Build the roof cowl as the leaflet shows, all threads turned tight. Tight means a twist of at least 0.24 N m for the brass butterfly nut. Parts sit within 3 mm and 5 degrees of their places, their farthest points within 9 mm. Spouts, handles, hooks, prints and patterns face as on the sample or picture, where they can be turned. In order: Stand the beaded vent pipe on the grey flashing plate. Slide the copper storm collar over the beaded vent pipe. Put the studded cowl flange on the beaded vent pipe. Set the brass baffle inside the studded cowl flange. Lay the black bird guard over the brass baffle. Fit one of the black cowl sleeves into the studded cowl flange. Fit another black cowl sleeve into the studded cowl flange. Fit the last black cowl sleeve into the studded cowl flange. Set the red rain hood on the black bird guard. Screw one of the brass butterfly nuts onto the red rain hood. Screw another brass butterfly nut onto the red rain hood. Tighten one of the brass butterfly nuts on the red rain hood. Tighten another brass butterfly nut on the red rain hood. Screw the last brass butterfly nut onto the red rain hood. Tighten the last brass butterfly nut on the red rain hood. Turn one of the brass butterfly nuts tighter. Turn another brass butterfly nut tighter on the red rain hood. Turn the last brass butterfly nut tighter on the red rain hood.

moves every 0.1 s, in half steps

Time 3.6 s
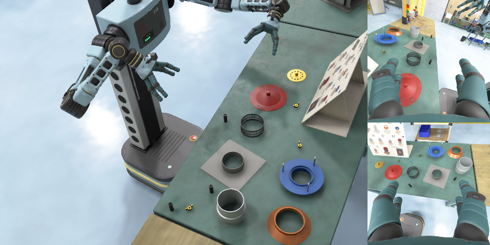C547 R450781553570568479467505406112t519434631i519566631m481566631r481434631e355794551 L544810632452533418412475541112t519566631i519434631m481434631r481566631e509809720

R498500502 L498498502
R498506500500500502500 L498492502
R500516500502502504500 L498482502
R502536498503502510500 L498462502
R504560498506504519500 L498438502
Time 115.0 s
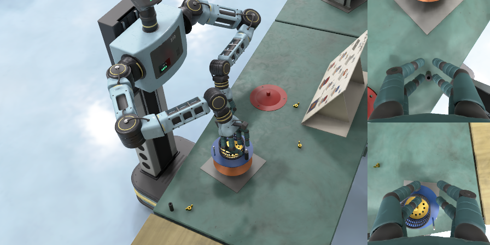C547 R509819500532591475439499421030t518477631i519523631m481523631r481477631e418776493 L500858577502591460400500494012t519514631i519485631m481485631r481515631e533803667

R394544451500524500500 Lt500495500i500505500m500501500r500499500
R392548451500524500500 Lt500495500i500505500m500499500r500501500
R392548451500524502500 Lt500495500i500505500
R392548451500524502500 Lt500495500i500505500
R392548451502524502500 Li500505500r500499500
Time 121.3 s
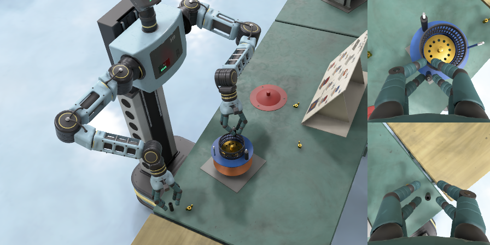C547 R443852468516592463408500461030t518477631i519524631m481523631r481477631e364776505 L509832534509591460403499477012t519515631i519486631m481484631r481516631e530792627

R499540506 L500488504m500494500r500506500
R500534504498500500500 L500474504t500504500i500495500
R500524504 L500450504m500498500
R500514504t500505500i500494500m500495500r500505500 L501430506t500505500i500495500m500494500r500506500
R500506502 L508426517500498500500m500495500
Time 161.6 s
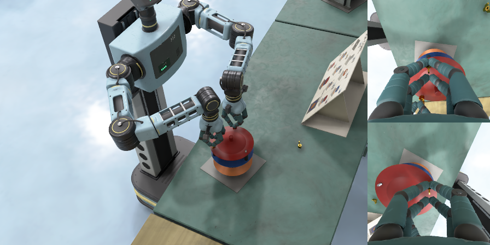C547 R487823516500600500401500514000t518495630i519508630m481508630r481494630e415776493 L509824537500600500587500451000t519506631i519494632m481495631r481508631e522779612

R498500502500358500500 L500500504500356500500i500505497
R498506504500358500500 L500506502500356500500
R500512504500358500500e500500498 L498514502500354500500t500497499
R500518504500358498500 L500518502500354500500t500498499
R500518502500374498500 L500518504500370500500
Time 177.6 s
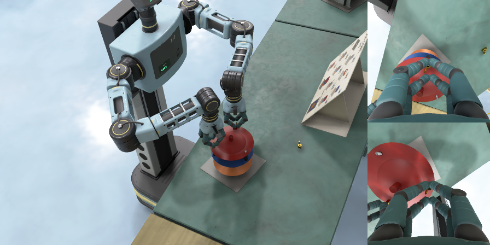C547 R487824516500600500411500455000t518494630i519508630m481508631r481495630e415779493 L509824537500600500599500511000t519506631i519494631m481495630r481508631e522778613

R500518502500360500500 L500518502500356500500
R500518502500376500500 L500518502500372500500i500505497
R500514502500452500500 L500514504500450500500
R498508504500540500500 L500508504500540500500t500497498
R498502504500604500500 L500504504500608500500i500505498
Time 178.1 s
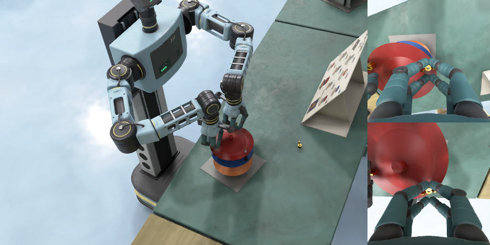C547 R487827516500600500451500413000t518494630i519508630m481508631r481495630e415780493 L510828537500600500575500566000t519506631i519494631m481495630r481508631e522780613

R498500504500630500500e500496500 L498500504500636500500t500498499
R500498502498638500500 L498498504500642500500
R500498502498640500500 L500498502500644500500t500498499i500504498
R500498502500640500500 L500498502500644500500t500494497i500509495m500508496r500492496
R500498502500640500500 L500498504500644500500i500510495r500491496
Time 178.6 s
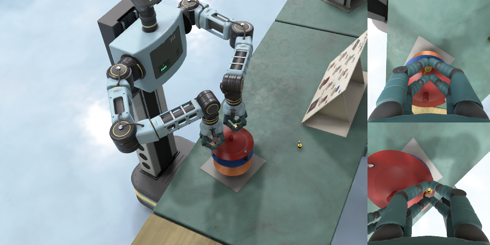C547 R487827516500600500400500494000t518494630i519508630m481508631r481495630e414780493 L509828537500600500595500470000t519506630i519494631m481496630r481508630e522779613

R500500504500640500500 L500498504500644500500t500493497i500511495m500508496
R500498504500640500500 L500500504500644500500t500493498
R500498504500640500500 L500500504500644500500i500511496
R500498504500640500500e504498500 L500498504500644500500e498506500
R500500504500640500500 L500498504500644500500
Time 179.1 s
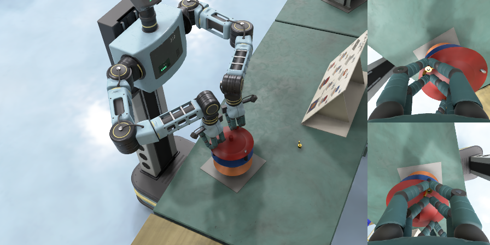C547 R487827516500600501444500583000t518494630i519508630m481508631r481495630e414781493 L509828537500600500520500402000t519505631i519494631m481496630r481508630e522778613

R500498504500640500500 L500498504500644502500t500493497i500512495m500508497
R502498504500638500500 L500500504500642502500
R502498502500638500500 L502500504500642502500r500491496
R502500502500640500500 L502500504498644500500
R500498502500626500500e502498500 L502498504498628500500
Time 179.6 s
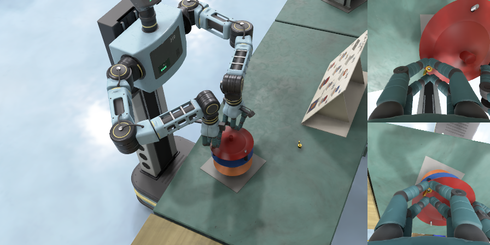C547 R487827516500600500542500591000t518494630i519507630m481508631r481495630e414781493 L509828537500600501425500434000t519505631i519494632m481497630r481508630e522778613

R500494502500548500500 L500494504498550500500
R500488502500458500500 L500488502500460500500
R500482502500394500500 L500484502500396500500t500493498i500511496m500506497r500492497
R500480504500368500500 L500480502500368500500t500493497i500512495m500508496r500491497
R498484504500360500500 L498484504500360500500t500492497r500491496
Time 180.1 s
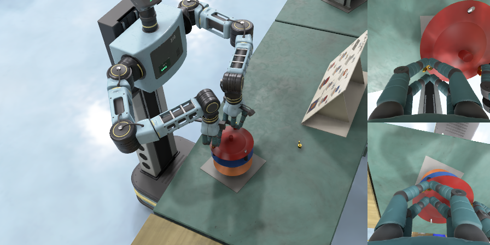C547 R487825516500600500522500598000t518494630i519507630m481508631r481495630e414780493 L510826537500600500439500421000t519505631i519494632m481496630r481508631e522777613

R500488504500358500500 L498488504500358500500
R500492504498358500500 L500492504500358500500
R500496502498358500500e504494500 L500496504500358500500r500491496
R500498504498358500500 L500498504500358500500t500495498i500508496m500504498r500495498
R498498502500358500500 L498500504500358500500t500497498i500507496m500503498r500496498
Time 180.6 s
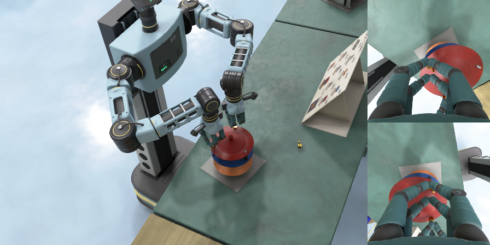C547 R487824516500600500426500568000t518494630i519507630m481508631r481495630e415779493 L510824537500600500538500407000t519505631i519494632m481496630r481508631e522777613

R500498504500358500500 L500500502500360500500i500506497m500503498
R500498502500360500500 L500500502500360500500r500496498
R500498504498358500500 L500498502500358500500
R500500502498358500500 L500500504500358500500t500497498i500506497
R498506504500358500500 L500506504500358500500m500503499r500497499
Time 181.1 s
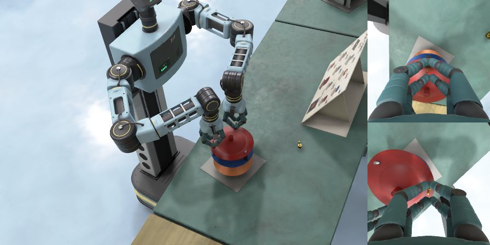C547 R487824516500600500405500470000t518494630i519507630m481508631r481495630e415780493 L509824537500600500599500486000t519506631i519494632m481496630r481508630e522777613

R498512502500358500500e498500500 L500512504500358500500e498516498
R500518502500360500500e498500500 L500516502500358500500t500497499i500505498e496520496
R500518502500374500500 L498518502500374500500
R500514504500452500500 L498514504500452500500
R500508504500540500500 L500508504500540500500t500497499
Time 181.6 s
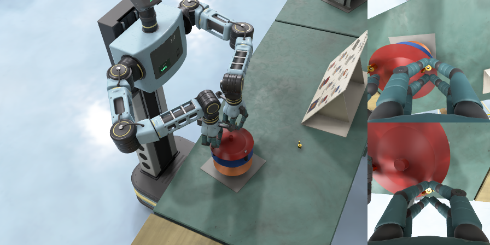C547 R487827516500600500464500407000t518494630i519507630m481508631r481495630e415780493 L509828537500600500572500569000t519506631i519494631m481495630r481509631e522780613

R498502504500606500500 L500502504500606500500
R500500502500632500500 L500500504500632500500t500498499
R500498502500640500500 L500498502500640500500i500504498
R500498502500642500500 L500500502500642500500t500496498i500507496m500505497r500494497
R500498502498642500500m500497499 L500500504500642500500t500493497i500511495m500508496r500491496
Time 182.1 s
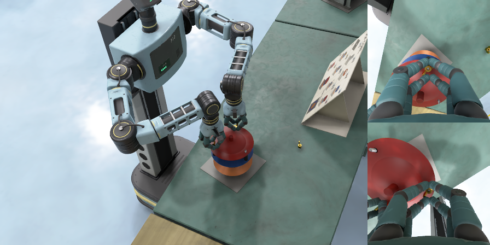C547 R487827516500600501405500470000t518494630i519507630m481508631r481495630e415781493 L509828537500600500599500487000t519506631i519494631m481496630r481509631e522779613

R500500504498642500500e502498500 L500500504500642500500
R500500504498642500500 L500498504500642500500
R500500504500642500500 L500498504500642500500i500511495
R500498504500642500500 L500498504500642500500t500493497
R500498504500642500500 L500498504500642500500
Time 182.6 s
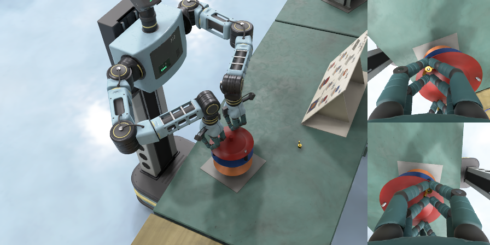C547 R487827516500600500426500568000t518494630i519507630m481508631r481495630e414781493 L509828537500600501538500408000t519506630i519494631m481496630r481508630e522778613

R500498504500642500500 L500498504500642500500m500508496
R500498504500642500500e502498500 L500500504500642502500t500492497i500512495r500491496
R502500504500640500500 L500500504500642502500m500508497
R502500502500640500500 L502500504498642502500
R502498502500642500500 L502498504498640500500
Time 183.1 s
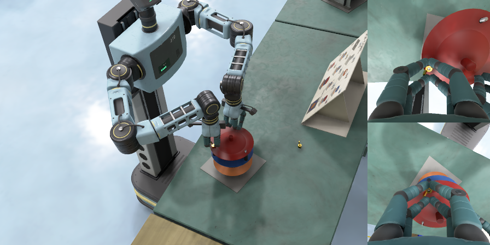C547 R487827516500600500521500598000t518494630i519507630m481508631r481495630e415781493 L509828537500600500439500421000t519505631i519494631m481497630r481508630e522777613

R500498502500634500500 L502500504498634500500
R500498502500596500500 L502500504500594500500
L500500502500552500500
R500500502500518500500 L500500502500518500500
Lt500495498i500509496m500505498r500494498
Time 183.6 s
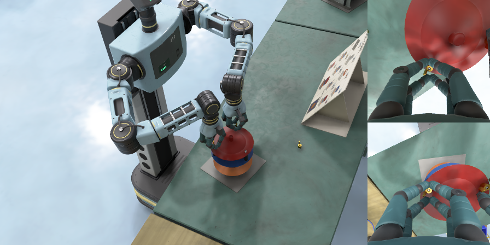C547 R487827516500600500575500567000t518494630i519507630m481508631r481495630e415782493 L509828537500600500404500472000t519505631i519494632m481497630r481508630e522777613

Rm500497498 Lt500496499i500507497m500503499r500496499
hold
R500496504500474500500i500498499 L500496502500474500500
R500490504500430500500 L500490504500430500500
R500484504500390500500 L500484504500388500500r500495498
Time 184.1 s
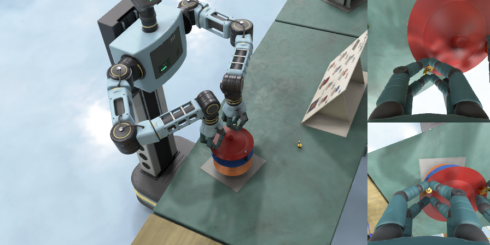C547 R487827516500600501565500576000t518494630i519508630m481508630r481495630e415782493 L509828537500600500409500458000t519506631i519494632m481496631r481509631e522777613

R500480504500368500500e506490501 L500480504500366500500t500495498i500509497m500505498r500494498
R500482504498362500500e506486501 L500482504500358500500t500494497i500510496m500506497r500493497e500504498
R500486502498358500500 L500486502500358500500i500511495r500492496e498502498
R500492502500358500500 L500492502500356500500t500493497i500512495m500508496r500491496e498504498
R498494502500358500500 L500494502500356498500t500492497i500513494r500491496e498500498
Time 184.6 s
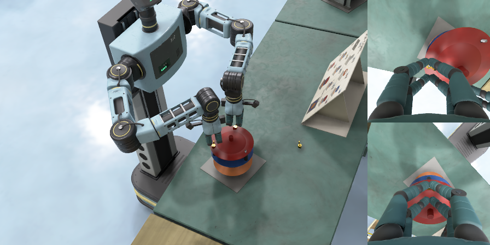C547 R487824516500600500470500595000t518494630i519508630m481508630r481495630e415780493 L510825537500600500488500401000t519505631i519494632m481496631r481508631e522776613

R498496504500358500500 L498496504500356498500t500496499i500507497m500503499r500496499
R498498504500358500500i500497499 L498498504500356500500
R500498504500358500500 L498498504500356500500t500497498i500506497m500503498
R500498502500358500500t500503500 L500500504500356500500m500503498r500496498
R500498502500358500500 L500500502500356500500
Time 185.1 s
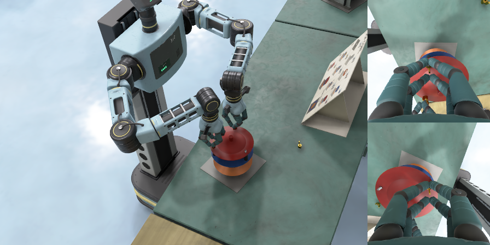C547 R487824516500600500402500522000t518495630i519508630m481508630r481495630e415780493 L509824537500600500581500441000t519506631i519494632m481496631r481508631e522776613

R500500502500358500500 L500500502500356500500
R500504504500358498500 L500502502500356500500i500506497
R500510504500358498500e498500500 L500510504500358500500
R500514504500358500500e498498500 L500516504500358500500i500505497e498520498
R500518502498358500500 L500518504500356500500t500497498e498518498
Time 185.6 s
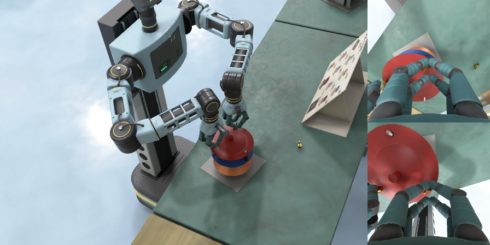C547 R487825516500600500433500426000t518495631i519508631m481508630r481495630e415780493 L509826537500600500591500542000t519506631i519493631m481495630r481508631e522778613

R500516502500408500500 L500516504500406500500e498514498
R498512502500498500500 L500510504500494500500e498508498
R498504502500580500500m500496499 L498506504500576500500t500498499
R498500504500624500500 L498502504498620500500i500505498
R500498504500638500500 L500500502498634500500
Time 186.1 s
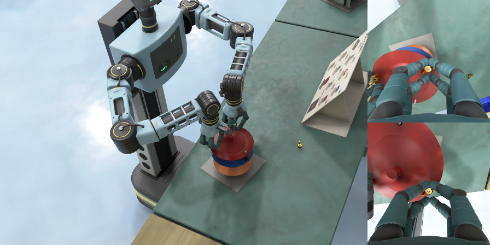C547 R487828516500600500433500426000t518495631i519508631m481508630r481495630e414781493 L509828537500600500590500544000t519506630i519494631m481495630r481508631e522780613

R500498504498640500500 L500498502500638500500
R500500502498642500500t500502499 L500498504500638500500
R500500502498642500500 L500498504500638500500t499494497i500509495m500508496r500492496
R500498504500642500500 L500498504500638500500i500511495m500509496r500491496
R500498504500642500500e504496500 L500498504500638500500t500493497
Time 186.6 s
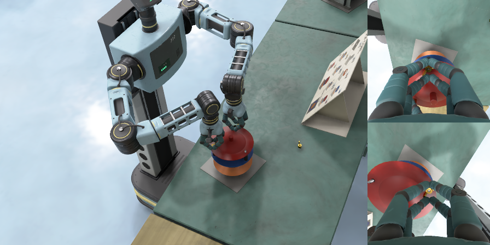C547 R487828516500600500402500521000t518495631i519508631m481508631r481495630e415782493 L509828537500600500585500447000t518506630i519494631m481496630r481508630e522778613

R500498504500642500500 L500498504500638500500t500493498
R500498504500642500500 L500498504500638500500
R500498504500642500500 L500500504498638500500i500511495
R500498504500642500500 L500500504498640500500i500512495r500491496
R502500504500642500500t500501499 L500500504500640500500t500493497
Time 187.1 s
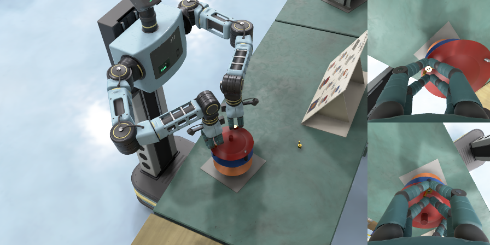C547 R487827516500600500470500595000t518495631i519508631m481508631r481495630e414782493 L509828537500600500499500400000t519505631i519494631m481497630r481508630e522777613

R502500504500642500500 L500500504500638500500
R502498502500642500500 L500498504500614500500
R500498502500642500500 L502498504500570500500
R500496502
R500492502500504500500e504494500 Lt500493498i500511496m500507497r500492497
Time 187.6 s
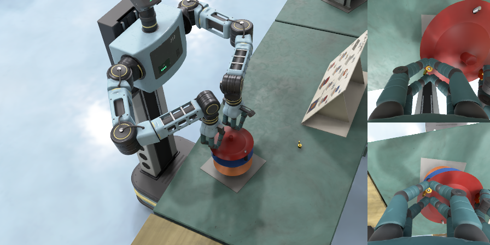C547 R487827516500600500563500578000t518494631i519508630m481508631r481495630e415783493 L509828537500600500434500425000t519505631i519494631m481497630r481508630e522777613

R500486502500422500500e504490500 Lt500493497i500512495r500491496
R500480502500376500500e506488501 Lm500508496r500490496
R500480504500362500500e506492501 Li500513494
R500484504498360500500e506494501 Lt500493497
R500490504498358500500e504496500
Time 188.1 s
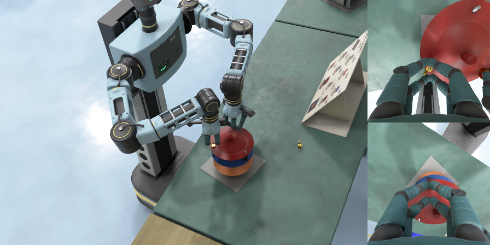C547 R487824516500600500491500600000t518494631i519508630m481508631r481495630e415781493 L509828537500600500433501426000t519505631i519494632m481497630r481508631e522777613

R500496502500358500500t500502499e504496500 Lt500495498i500509496m500504498r500494498
R500498502500358500500 Lt500497498i500507497m500503499r500496498
R500498502500360500500 Li500506497m500502499
R500498504500358500500 Lr500496498
R500498504500358500500
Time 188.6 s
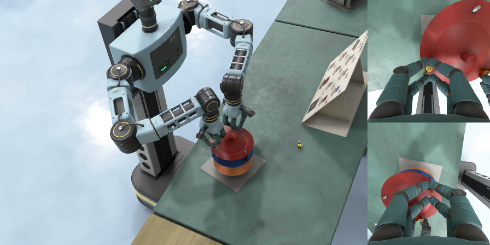C547 R487824516500600500409500542000t518494630i519508630m481508631r481495630e415781493 L509828537500600500433501425000t519506631i519494632m481496630r481509631e522777613

R500500504500358500500 Lt500497499
R500498502500358500500
R500502502500358500500m500497498
R500510502500358500500
R498516504500360498500e496500500 Li500505498m500502499
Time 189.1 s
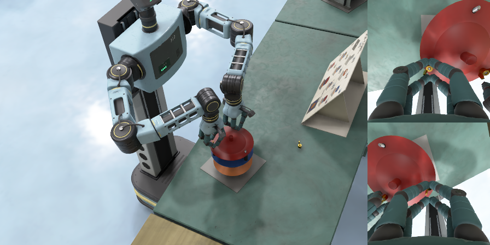C547 R487824516499600500418500442000t518494630i519508630m481508630r481495630e415781493 L509828537500600500433501425000t519506631i519494631m481496630r481509631e522777613

R498518504500360498500m500497499
R498516504 Lt500497499
R500510502500496500500 Li500505497r500497498
R500506502500578500500 Lt500498498
R500502502500624500500 Lm500501499
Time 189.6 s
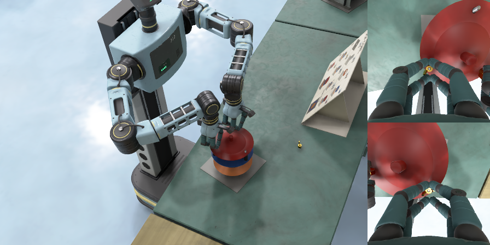C547 R487828516500600501448500415000t518494630i519508630m481508630r481495630e414782493 L509828537500600500433501425000t519506631i519493631m481496630r481509630e522777613

R500500504498638500500
R500498504498640500500m500496499 Li500504498m500501499r500496499
R500498504500642500500
R500498504500642500500e502498500
R500498502500642500500
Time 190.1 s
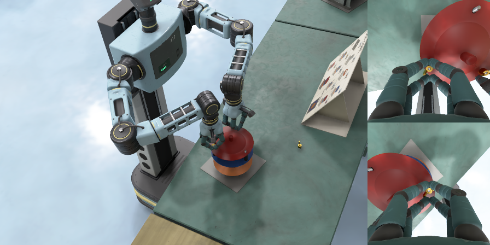C547 R487828516500600500400500501000t518494630i519508630m481508631r481495630e414783493 L509828537500600500433501425000t519506630i519494631m481496630r481509630e522777613

R500498502500642500500
R500498504500642500500
R500498504500642500500
R502500504500642500500
R502500502500642500500 Lt500498499
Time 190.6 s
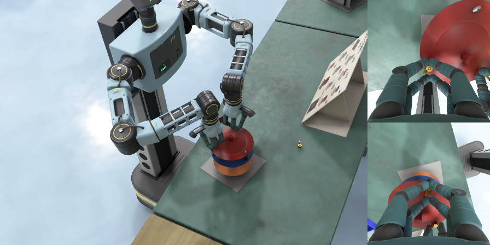C547 R487828516500600500451500587000t518494630i519508630m481508631r481495630e414783493 L509828537500600500433501425000t519506630i519494631m481496630r481509630e522777613

R502500502500642500500e504498500
R500498502500642500500
R500498502500642500500
R500498504500642500500 Li500503498
R500500504500616500500
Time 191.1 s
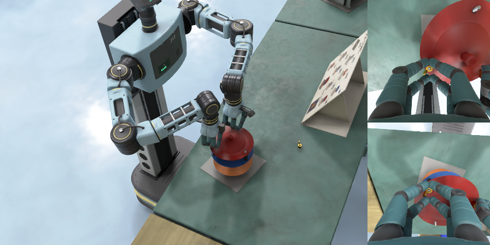C547 R487828516500600500551500586000t518494630i519507630m481508631r481495630e415783493 L509828537500600500433501425000t519507630i519494631m481496630r481509630e522777613

R500500504500572500500
hold
Ri500498499
R502498502
hold
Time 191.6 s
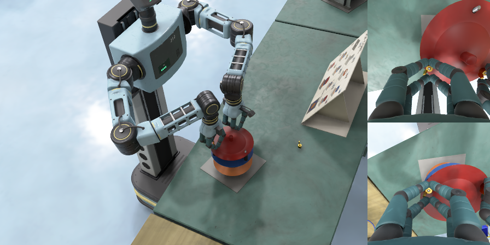C547 R487828516500600500575500566000t518494630i519507630m481508631r481495630e415784493 L509828537500600500433501425000t519506630i519493630m481496630r481509630e522777613

hold
hold
Ri500498499
R500498502500492500500
R500496502500454500500 L500494502500486500500
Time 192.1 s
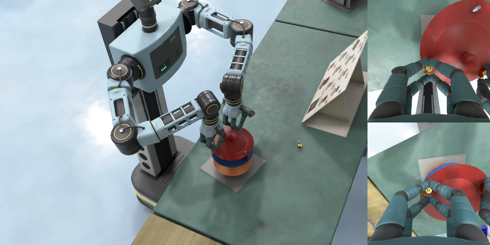C547 R487828516500600500574500567000t518494630i519507630m481508631r481495630e415783493 L509828537500600500433501425000t519506630i519493630m481496630r481509630e522777613

R498490500500410500500i500498499 L500488502500472500500
R498486500500378500500m500497498 L500482502500460500500
R498482502500364500500 L498480502498458500500m500503499
R500484504500362500500 L498482502498456500500
R500488504500360500500e506490501 L500488502500456500500
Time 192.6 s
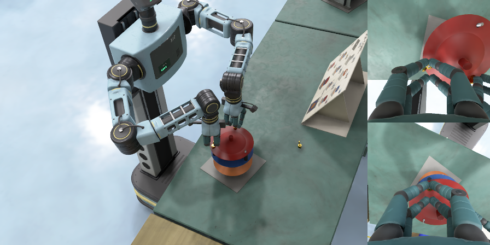C547 R487825515500600501502499600000t518494630i519508630m481508630r481495630e415783493 L509825537500600500455500411000t519506630i519493630m481495630r481509630e522775613

R500492504498360500500e504492500 L500500502500456500500
R500496502498360500500e504494500 L500512504500456500500
R500498502500360500500 L498518504500456500500
R500498502500360500500 L500518504500466500500
R500498504500360500500 L500512502500516500500
